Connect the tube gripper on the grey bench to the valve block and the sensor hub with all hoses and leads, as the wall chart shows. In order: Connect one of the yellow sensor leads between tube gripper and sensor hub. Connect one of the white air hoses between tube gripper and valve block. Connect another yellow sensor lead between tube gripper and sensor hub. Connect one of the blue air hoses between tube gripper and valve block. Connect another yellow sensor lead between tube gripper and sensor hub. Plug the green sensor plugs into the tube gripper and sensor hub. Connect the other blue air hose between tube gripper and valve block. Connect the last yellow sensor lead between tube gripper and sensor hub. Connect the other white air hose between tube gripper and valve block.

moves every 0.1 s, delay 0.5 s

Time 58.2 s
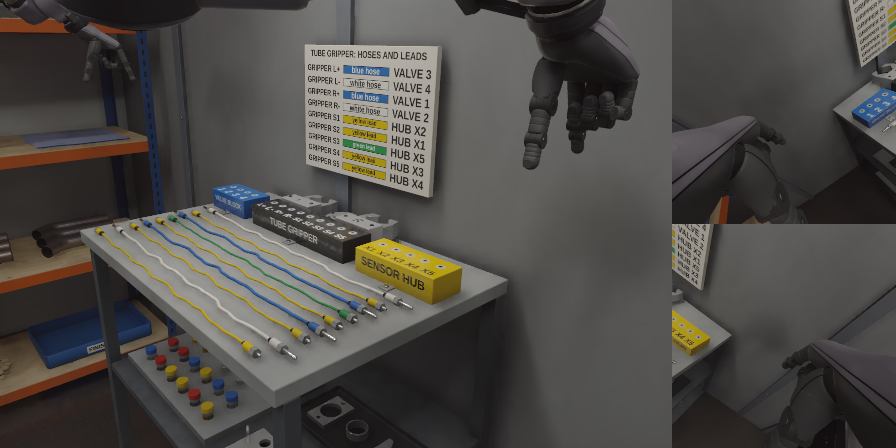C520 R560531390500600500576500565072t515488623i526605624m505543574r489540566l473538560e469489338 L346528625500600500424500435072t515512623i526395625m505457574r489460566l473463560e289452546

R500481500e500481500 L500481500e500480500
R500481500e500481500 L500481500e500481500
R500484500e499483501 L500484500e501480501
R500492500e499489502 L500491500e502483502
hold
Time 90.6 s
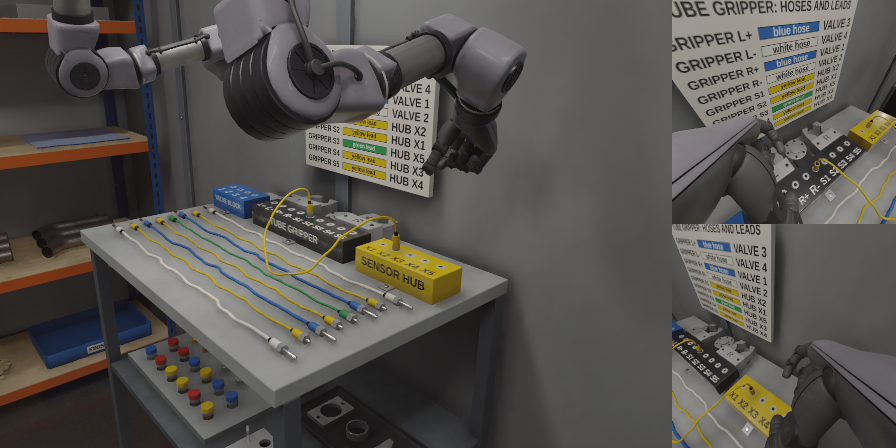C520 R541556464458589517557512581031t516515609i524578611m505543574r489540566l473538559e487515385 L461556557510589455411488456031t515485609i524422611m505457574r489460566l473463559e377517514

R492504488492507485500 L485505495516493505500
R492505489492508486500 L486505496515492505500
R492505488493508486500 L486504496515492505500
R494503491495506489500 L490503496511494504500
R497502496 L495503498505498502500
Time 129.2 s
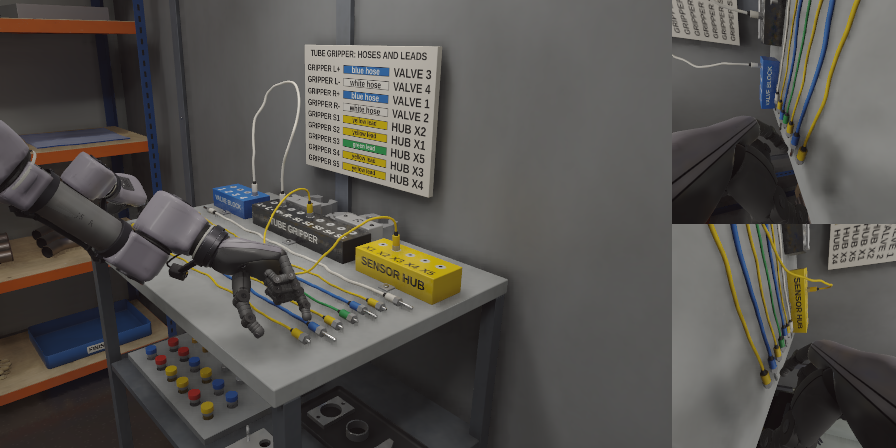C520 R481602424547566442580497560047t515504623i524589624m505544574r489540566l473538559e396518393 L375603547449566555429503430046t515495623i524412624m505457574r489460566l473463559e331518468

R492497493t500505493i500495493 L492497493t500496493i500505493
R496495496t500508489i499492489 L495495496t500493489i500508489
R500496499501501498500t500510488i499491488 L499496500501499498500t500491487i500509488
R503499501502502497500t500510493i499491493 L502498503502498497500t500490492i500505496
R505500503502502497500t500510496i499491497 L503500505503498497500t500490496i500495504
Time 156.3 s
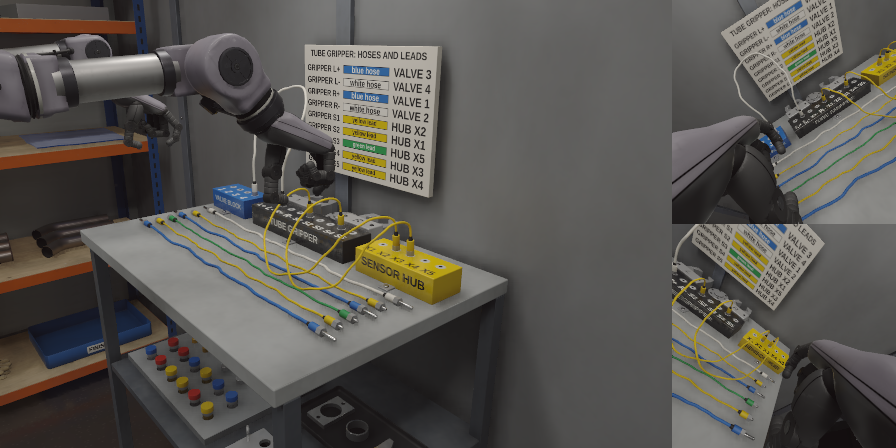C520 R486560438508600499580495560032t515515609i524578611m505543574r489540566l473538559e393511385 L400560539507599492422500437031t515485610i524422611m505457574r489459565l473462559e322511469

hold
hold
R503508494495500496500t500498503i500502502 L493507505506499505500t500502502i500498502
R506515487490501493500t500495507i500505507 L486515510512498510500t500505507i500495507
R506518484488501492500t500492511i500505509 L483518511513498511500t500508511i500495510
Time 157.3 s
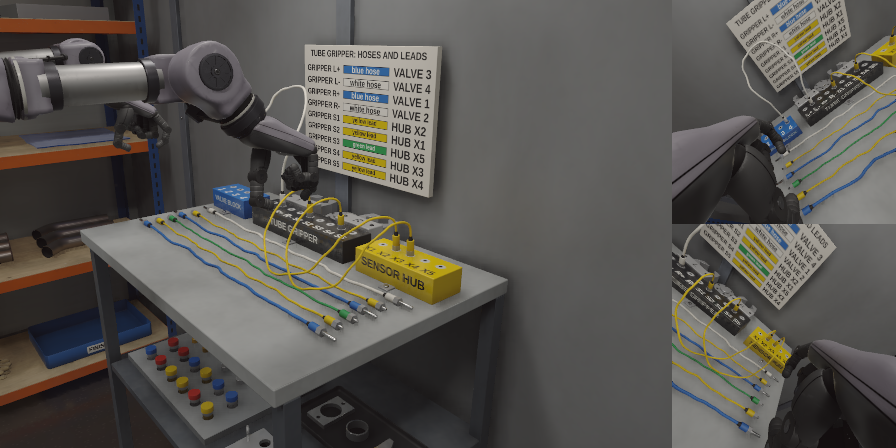C520 R483563439513599491580495560035t515512613i524581615m505543574r489540566l473538559e388511389 L392563545500600501423500436035t515488613i524419614m505457574r489459565l473462559e320511469

R501518492488500491500 L490519503514498512500
R500518492488500491500 L491519502514499512500
R500519493489500492500 L493519501514499511500
R500520493489501492500 L493519501514499511500
R499519494489501491500 L493519501514499511500
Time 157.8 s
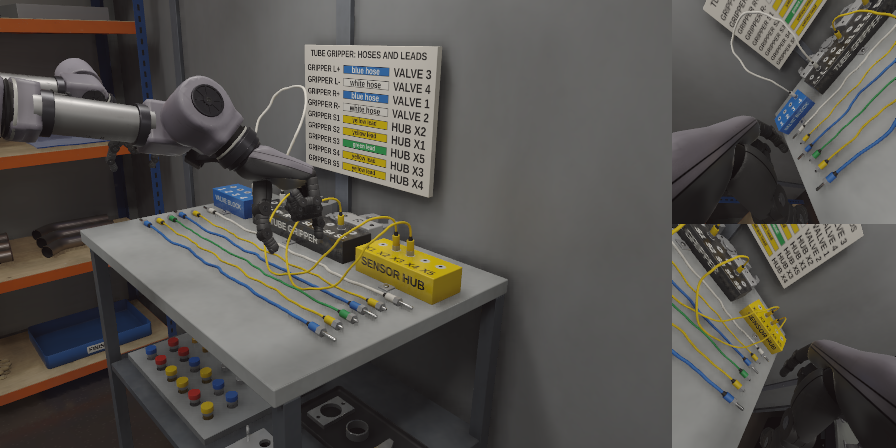C520 R486573431528591469580496560046t515505623i524588625m505543574r489540566l473538559e387511391 L383573551478594525426500433046t515496623i524412624m505457574r489459565l473462559e325511463

R499517495489500492500 L493518502513498511500
R500510496493500495500 L496510501508499506500
R501503499 L499503501
hold
hold
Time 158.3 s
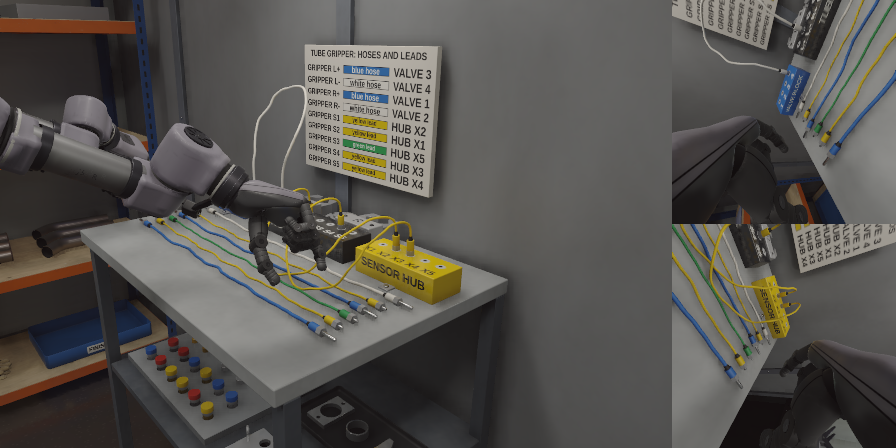C520 R487583426541576450580497561047t515504623i524588625m505543574r489540566l473538559e390512390 L377583553458578546428502431046t515495623i524412624m505457574r489459565l473462559e327512464

L500499500
hold
R500510505 L505510499
R501528513 L515528496
R501536516 L518535496
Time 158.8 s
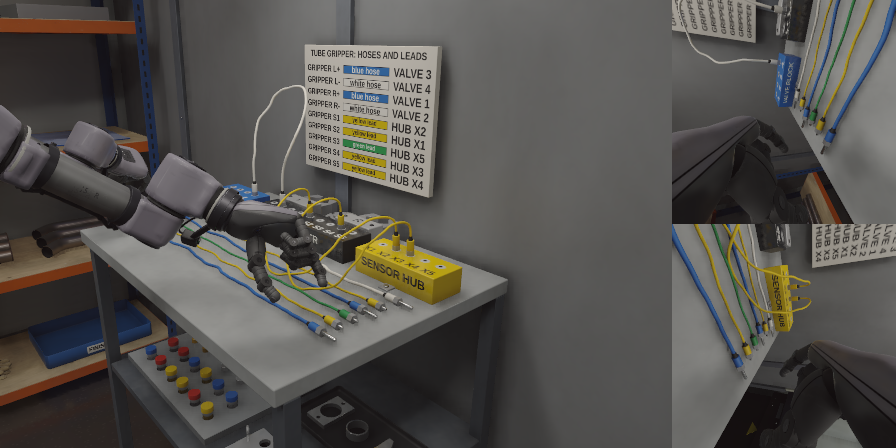C520 R487587424547566442579496561047t515504623i524588625m505543574r489540566l473538559e393514391 L375587554450567555428503430046t515495623i524412624m505457574r489459565l473462559e328514467

R501532511 L512532497500500500500
R499524505 L504524499
R499518501 L501518499
R499513499 L499513499
R497509497 L496510497
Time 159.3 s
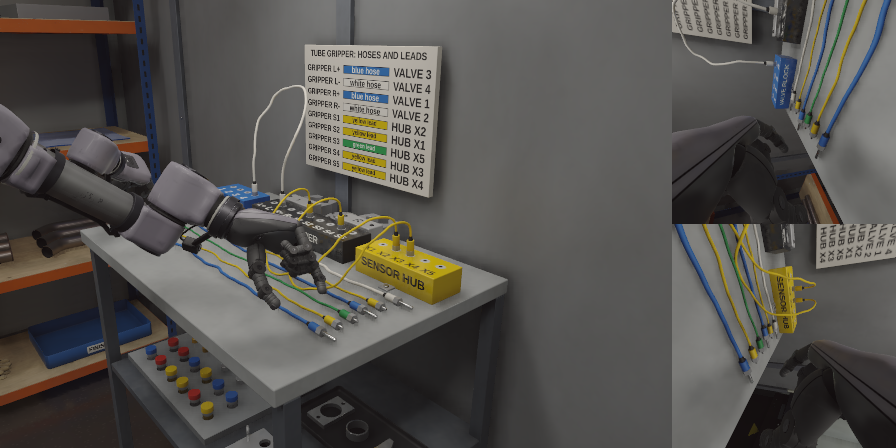C520 R487593427547566442579497561047t515504623i524588625m505543574r489540566l473538559e397516394 L378593553450567555428503430046t515495623i524412624m505457574r489459565l473462559e332515469

R493506494 L494506494500500500500
R491503492 L491502492
R492499492t500503495i500497495 L491499492t500497495i500504495
R494495495t500507491i499493491 L494495495t500493491i499507491
R498495498t500509487i499491487 L498495499501499499500t500491487i499509487
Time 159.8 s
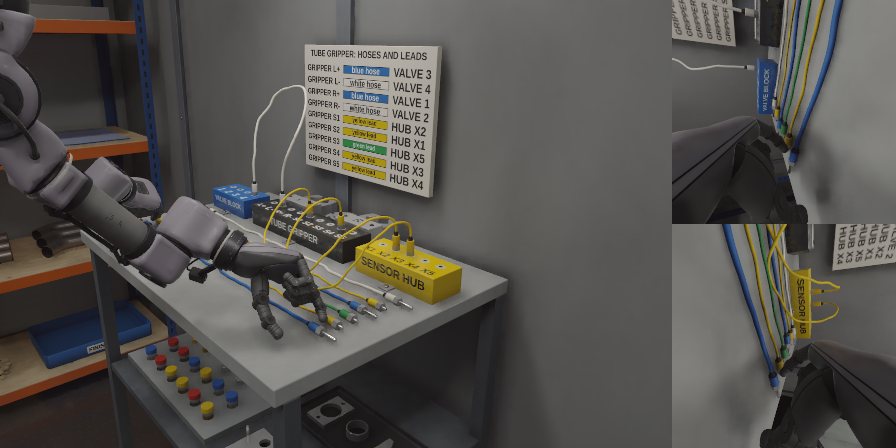C520 R487605430547566442579496561047t515504623i524588625m505543574r489540566l473538559e405519399 L381605552449566555429503430046t515495623i524412624m505457574r489459565l473462559e338518476

R501497500501501498500t500510490i499491490 L501497502502499498500t500490490i499509490
R505499502503502497500t500510494i499491495 L503499504503498498500t500490494i499509495
R506500503503502497500t500510498i499491499 L503500505503498497500t500490498i499509499
R505501502502502496500t501503499i500497499 L504501504503498497500t501498499i500504499
R504501502502502496500t501506498i500493497m500500498r500500498l500500499 L502501504503498497500t501495499i500508498m500500498r500500499l500500499
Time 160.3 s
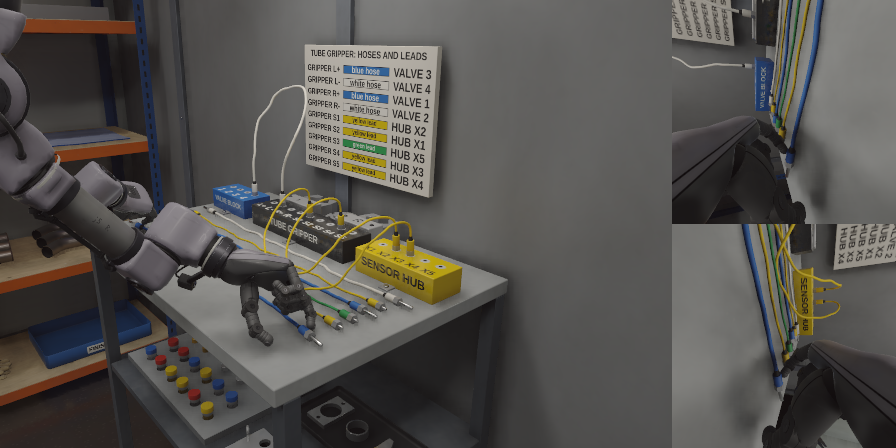C520 R483606426547567442579496561040t515508619i524584620m505543574r489540566l473538559e402518397 L377606549449566555429503430040t515492618i524417619m505457574r489459565l473462559e336517474

R505501503503502497500t500500499i500497500m500501500r500500501l500499500 L503501504503498497500t501500500i500502500m500500501r500500501l500500501
R505501503503502497500t500501500m500500501r500500501 L503501504503498497500t500498501m500500501l500500501
R504500502502502497500t500498501i500500501m500500501l500500501 L503500505503498497500t500501500i500501500m500500501
R504500502502502497500t500506499i499493497m500500498r500500498l500500499 L502501504502499498500t500494498i499507497m500500498r500500498l500500498
R505501502502502497500t499500500i500501500m500500499r500499500l500500501 L503501504502499498500t499498500i500499501m500499500r500501500l500500499
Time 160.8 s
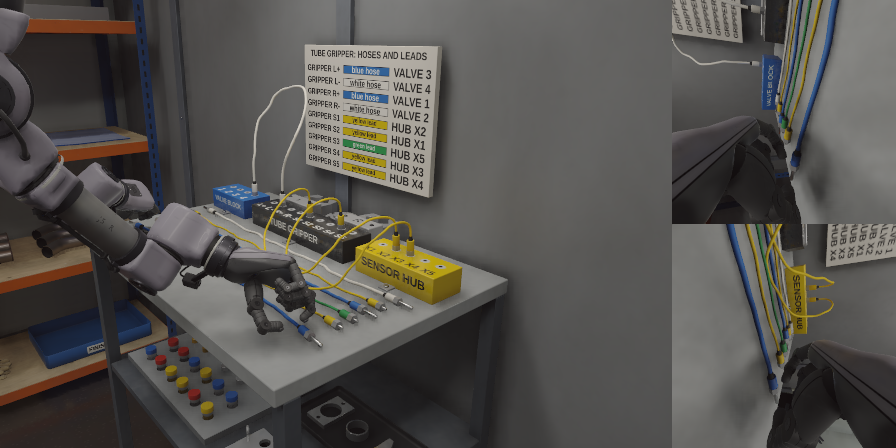C520 R485606427549566443581490558019t515523609i523570610m505543574r489540566l473538559e404518397 L378605551451566557431510428019t515477608i523431610m505457574r489459565l473462559e337518475

R505501502502502496500t499501501i500502501m500500501r500500501 L503500505503498497500i500497501m500500501
R503501502502501497500t500499501m500500501r500500501l500500501 L503500504503498498500m500500501r500500501l500500501
L501501501501499499500t500501500
hold
R500500500
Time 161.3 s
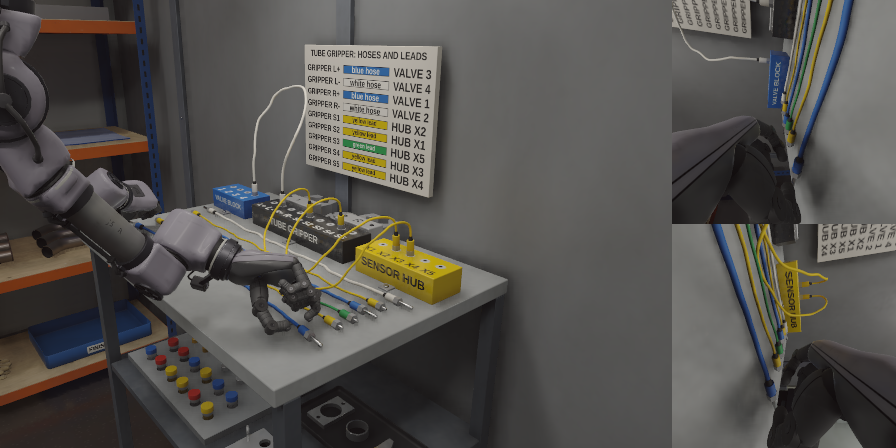C520 R488606428551566445582482554014t516525608i523565609m505544574r489540566l473538559e407519399 L380606553452565559434518427013t516475608i522436608m505457574r489459566l473462559e339519478

hold
hold
hold
hold
hold
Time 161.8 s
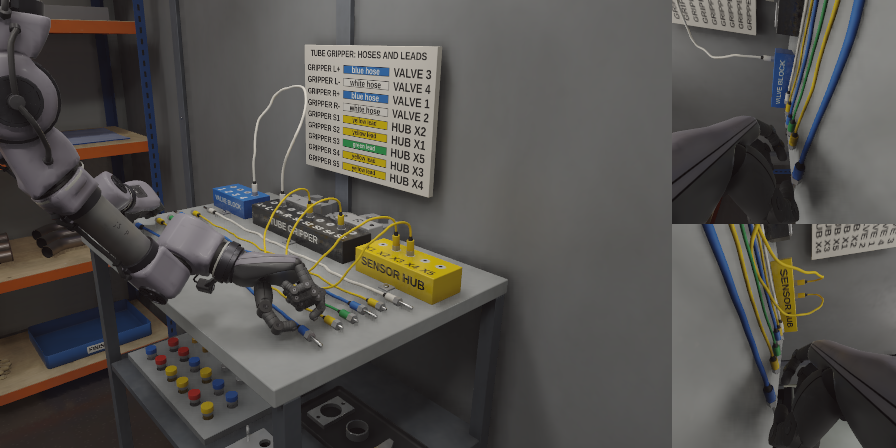C520 R489606429552565445582478552014t516526608i523566610m505544574r489540566l473537560e409520401 L381606554453565560437522426014t515474608i523433609m505456574r489460566l473462560e341520480

R500502501500506500500 L501502500500495500500
R500504502500511500500 L501504500500490500500
R502505503500509500500 L502506501500490500500
R500508501499506500500 L500508500500493500500
R500509500499503500500 L499509499
R500508501 L499508500
R500504500 L500505500
hold
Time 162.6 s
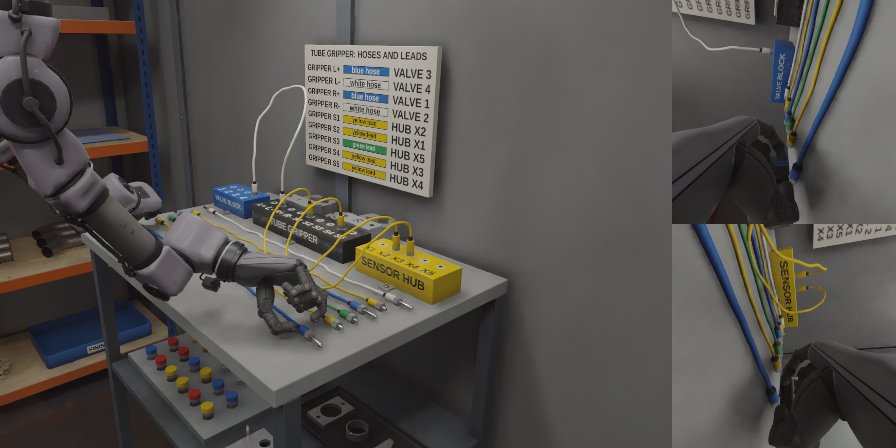C520 R489607430547565441587477544014t516526608i523566610m505544574r489540566l473537560e410520404 L381607554448565555444522420014t515474608i523433609m505456574r489460566l473462560e344520481

hold
Rt501502501i500498500 Lt502498501i500501501
Rt501505501i500495500 Lt502495500i500504500
Rt501505500 Li500505500
Rt501503500i499495500 Li499505500
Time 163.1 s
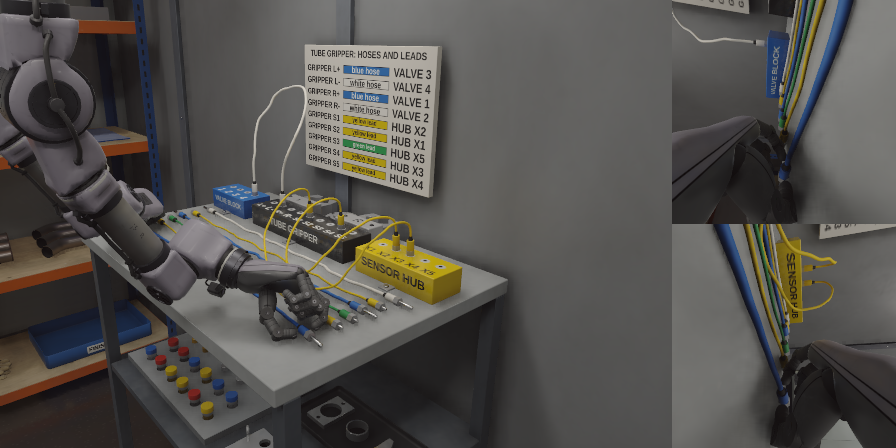C520 R489611430545565438589478541014t515527608i523566610m505544574r489540566l473537560e415521409 L381611554445565553447522418014t514474608i523433609m505456574r489460566l473462560e350521484

Ri500495500 Li500505500
Rt501501500i500495500 Lt501499501i500505500
Rt501502500i500495500 Lt501498501i500505500
Rt501504500i500497500 Lt501497501i500505500
Rt501501499i500498498l500500499 Lt501501500i500501500
Rt501504498i500496497m500500498r500500498l500500498 Lt501498498i500503498m500500499r500500499l500500499
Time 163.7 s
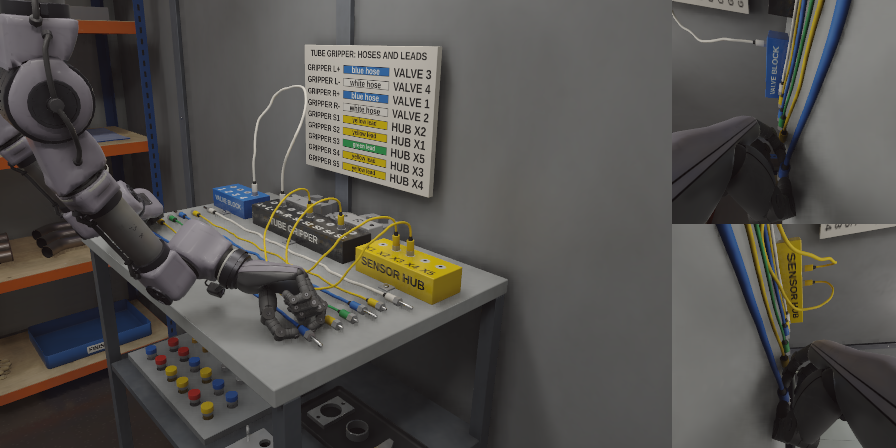C520 R489611430544565438589478541006t515531608i522560610m505544574r489540566l473537560e415521409 L381611554445565553447522418007t515469608i522439610m505456574r489460566l473462560e350521484

Rt501506497i499494496m500500497r500500497l500500497 Lt501494497i499505496m500500497r500500497l500500497
Rt501503498i500496498m500500497r500500497 Lt501492496i499507495
Rt501503499m500500497r500500497l500500497 Lt501494498i499506497m500500497r500500497l500500498
Rm500500497r500500497 L500500500t501496499i500505498m500500497r500500497l500500498
Rm500500497r500500497l500500498 Lt501497500i500504499m500500497r500500497l500500498
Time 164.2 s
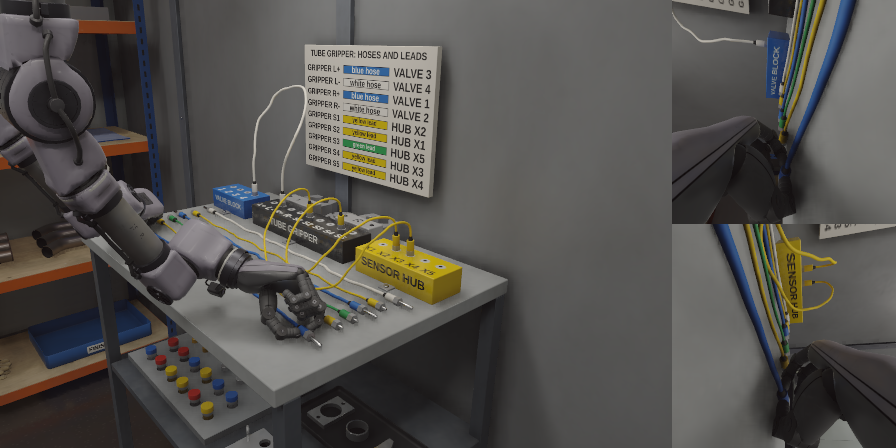C520 R489611430545565438589478541003t515532608i522557610m505544574r489540566l473537559e415521409 L381611554446565553447523418004t515469609i522443610m505456574r489460566l473462560e350521484

Rm500500497l500501498 Lm500500497r500500497l500500498
Rm500500497r500501498 Lm500500497r500499498l500499498
R500499500t501504499i500495498 L500499500t501495498i499505497m500500497r500499498
R499491500t501505498i500494497m500501498r500501498l500501499 L499491499t502491497i500508496l500499498
R497482500501500501500t501506498m500501498r500501498l500501498 L499482498499500499500t501494498i499506497m500499498r500499498
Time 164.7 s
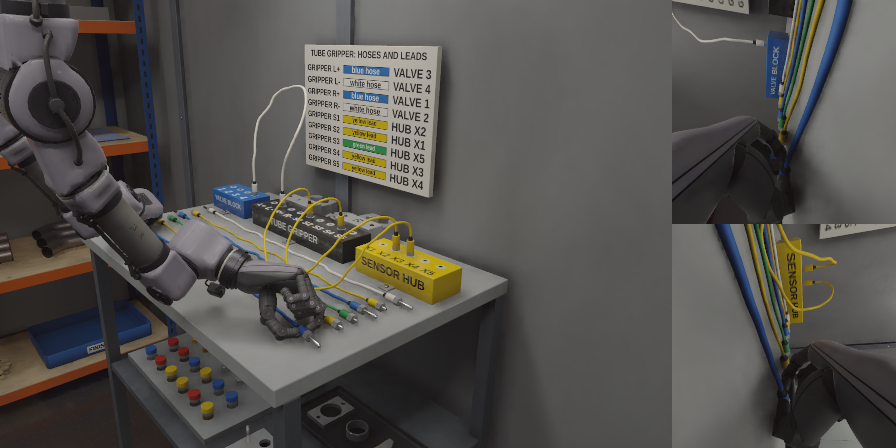C520 R489611430545565438589478541003t515533608i522557609m505544569r489540561l473537555e415521409 L381611554446565553447522418002t515467608i522444609m505456569r489460561l473462556e350521484

R496478500505498505500m500501498 L500478496495502496500m500499498l500499498
R497477502509495508500r500501499l500501499 L503477496491505493500m500499498r500499498
R497479503511494510500t501507498i500493497m500500499r500501499l500501499 L504479497488506491500i499507496r500499499l500499499
R497483504512493511500t501508497i499492496 L505482498487507490500i500506496
R499484505512493510500t501509497i499491495 L505484498488507489500t502494497i500507495
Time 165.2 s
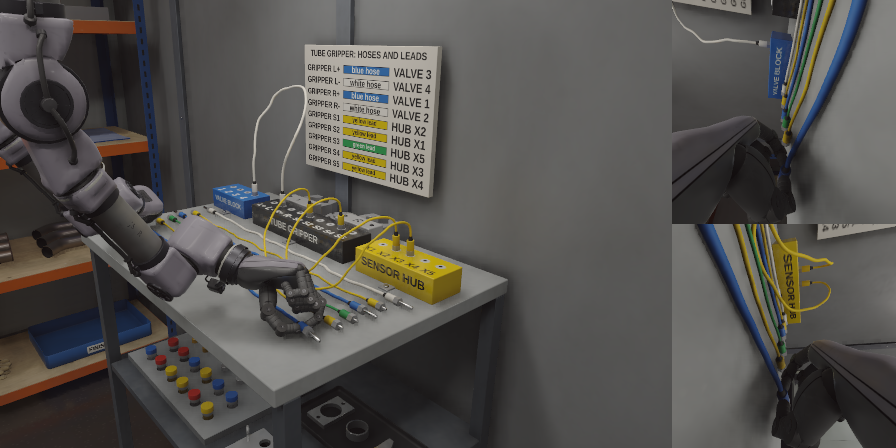C520 R489608430544565439589478541003t515533608i522556609m505545565r488541558l473539553e413521408 L381608554446565553447522418002t515467608i522444610m505456565r488459558l473461553e348521483

R499484504512493510500t502510496i499489494 L504485497488507489500t502492497i499509495
R498485504512494511500t502512495i499488493 L504485498488507490500t502491496i499510494
R498485504512494511500t503513494i499487491 L505484499487507490500t502489495i499511493
R499485504512494511500 L504484499487506490500t502488495i499512492
R499484505512494511500 L504484498487506490500
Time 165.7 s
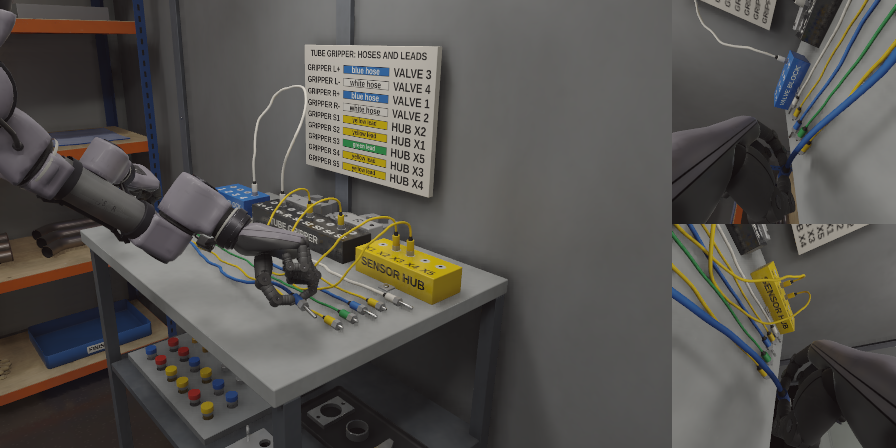C520 R487598432536582456588486546002t515533608i522556610m505545563r488543556l472540551e399517397 L383598552462582542442514420002t515467608i522444610m505455563r488457556l472460551e336517471

R497482506512493512500 L506482497486506491500t503488495
R497480507511493513500 L506481496486507491500
R497478507510493514500 L508479495485507491500
R496476508510493515500 L508476496484507492500
R496474509510493515500 L509473495484507493500
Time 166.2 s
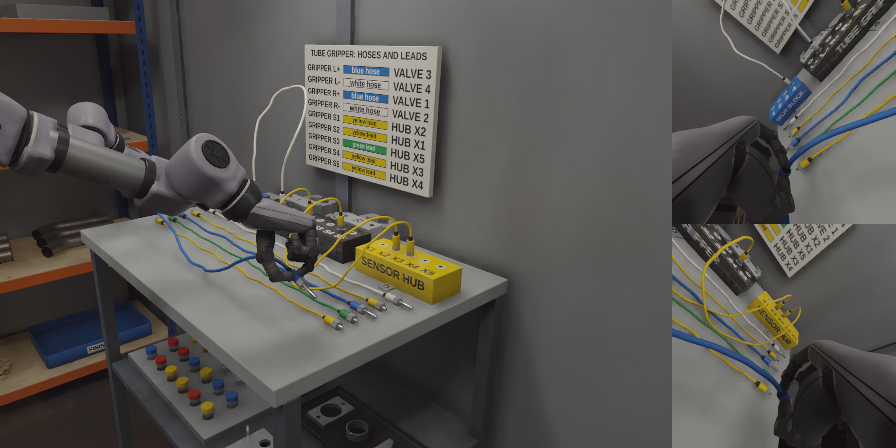C520 R486590435522596481584492554002t514534608i522556610m505545563r488543556l472540551e393514391 L386590550484596524434508425002t514466608i522444610m505455563r488457556l472460551e328513466

R496471509510493515500 L508471494484507493500
R496470509509494515500 L508471494483506494500
R495468510508494516500 L509468494483506494500
R496468510508494516500 L510468495483506494500
R496468509508493516500 L510468495482507494500
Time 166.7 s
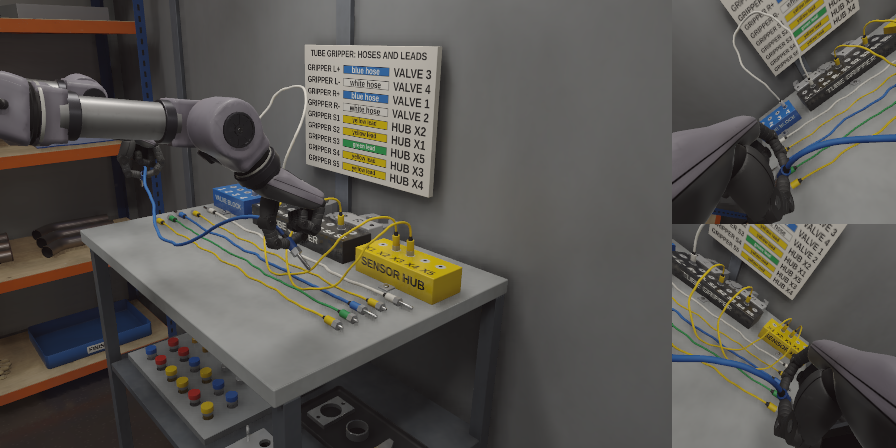C520 R483577440498600503577499564002t514534608i522556610m505545563r488543556l472540551e398513382 L391578547502600498425500433002t514466608i522444610m505455563r488457556l472460551e320512472

R496468510508493516500 L510468495482507494500
R496468510508494517500 L509467494483506495500
R496469509508494517500 L509468494483506495500
R497471509508494515500 L509471495484506495500
R499482506505497509500 L505483499490503497500
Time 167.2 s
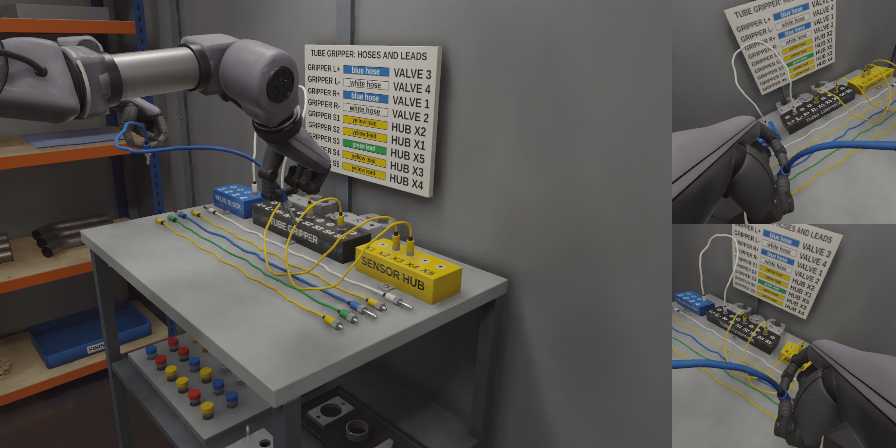C520 R479560446470594517567508574001t513534608i522556610m505545563r488543556l472540551e415510367 L396560542512594468417491445002t514466608i522444610m505455563r488457556l472460551e309510491

L501495501
Rt504510496i499488492 Lt504490496i499511493
R501501500500500501500t504506498i500492495 Lt503495498i499508495m500500499r500500499
Rt504505499i500493496 Lt503496499i499506496
L500500500499500500500
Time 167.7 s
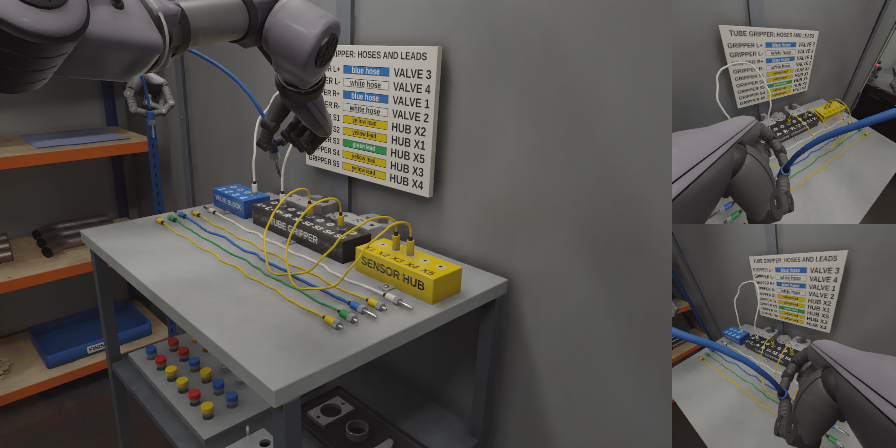C520 R475543452444579524553513584001t513534608i522556610m505545563r488543556l472540551e439500355 L402543538514580441410486460001t514466608i522444610m505455563r488457556l472460551e300500517

hold
Rt501506498
hold
hold
hold
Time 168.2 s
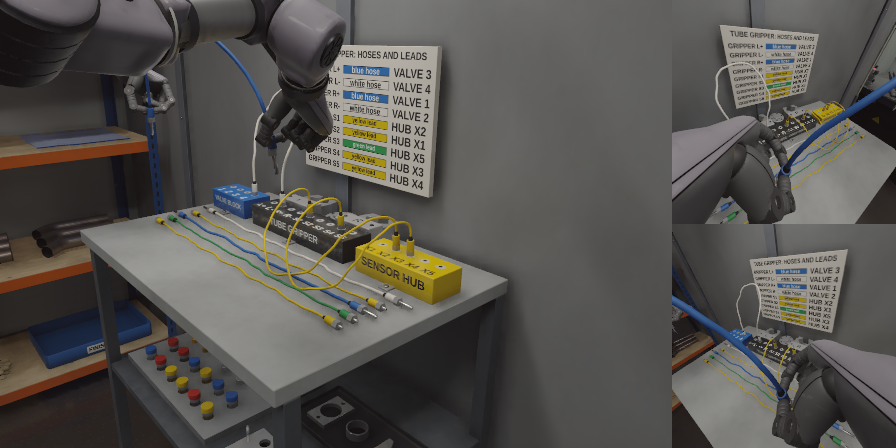C520 R475543452442578524553514584002t515533608i522556610m505545563r488543556l472540551e442499354 L402543537515578439410485460002t515467608i522444610m505455562r488457555l472460551e299499520

hold
hold
B500504500
B501514500
B503528500
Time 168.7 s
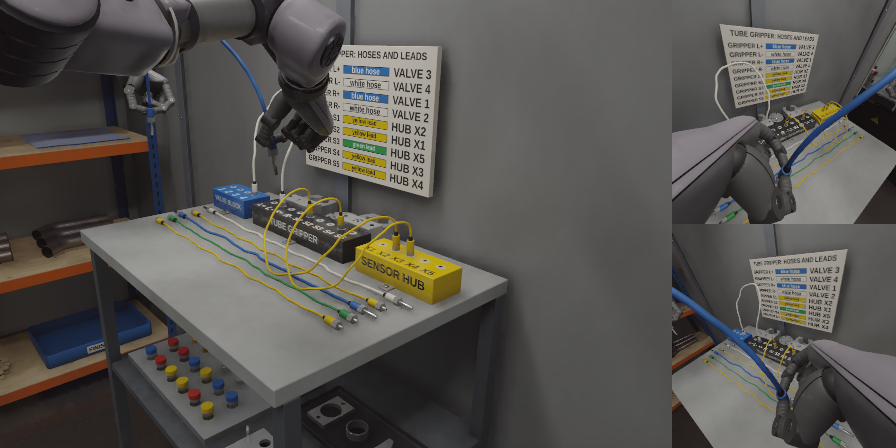C520 R475543452442578524553514584003t515533609i522556610m505545563r488543556l472540551e442499354 L402543537515578439410485460003t515467608i522444610m505455562r488457555l472460551e299499520

R499500502 B504541500
B504551500
L500500501 B504558500
R499500501 B505561499
B505560499
B504556500
B504550500
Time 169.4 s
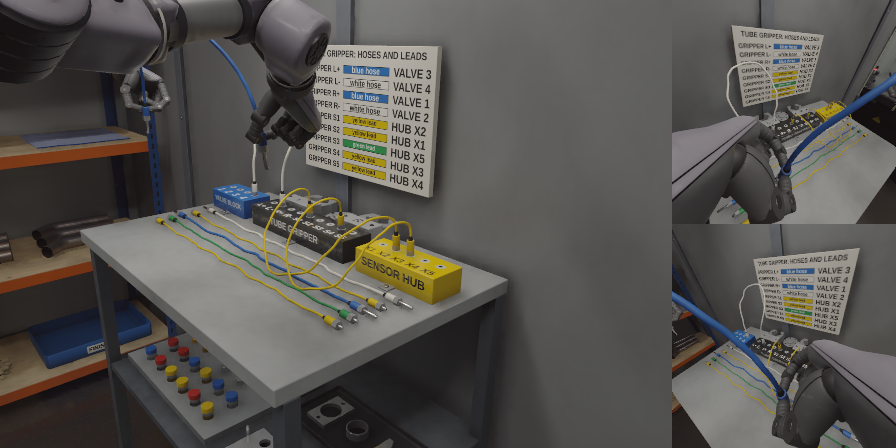C520 R469543461442578524553514584003t515533609i522556610m505545563r488543556l472540551e435499363 L396543546515578439410485460003t515467608i522444610m505455562r488457555l472460551e293499529

B503541500
B503531500
B501517500
B503506500
B513500500
